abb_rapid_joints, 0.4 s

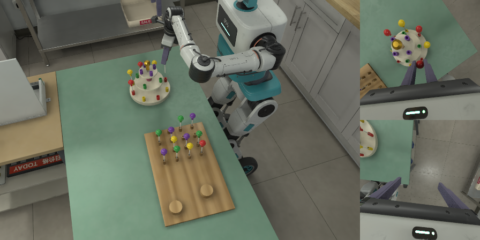R joints 111 79 -87 107 -79 112 -150, 370 -420 232, 0 0 -100, 0 -100 0, 128. L joints 95 8 -81 98 86 -93 61, 422 -58 174, 19 -10 -98, -48 -88 -1, 25. Torso joints 322. Base. Camera 676 1048 1148, -18 -59 -79, -96 29 0
T_ROB_R: MoveAbsJ [111.4,79.4,-86.8,107.3,-78.5,111.8,-149.8], vmax, fine, tool0;
T_ROB_R: g_MoveTo 128.0;
T_ROB_L: MoveAbsJ [95.5,8.0,-81.2,97.9,85.8,-93.0,60.7], vmax, fine, tool0;
T_ROB_L: g_MoveTo 25.3;
Set_torso [322.2];
Set_base [0.0,0.0,0.0];

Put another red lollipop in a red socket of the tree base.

T_ROB_R: MoveAbsJ [111.4,79.5,-86.8,107.3,-78.5,111.8,-149.9], vmax, fine, tool0;
T_ROB_L: MoveAbsJ [91.6,7.6,-84.3,99.2,81.5,-89.8,62.3], vmax, fine, tool0;
T_ROB_L: g_MoveTo 19.1;
